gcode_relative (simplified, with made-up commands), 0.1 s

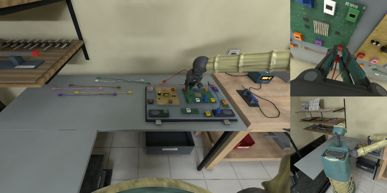R 748 -458 954, 40 -11 -91, 22 98 -2, 15. Base. Head -12 42. Camera 132 -19 1486, 72 -16 -67, -21 -98 0

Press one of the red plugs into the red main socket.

G91 G1 X-0.1 Y-0.1 Z-1.2 A0.0 B0.0 C0.0 S0.0
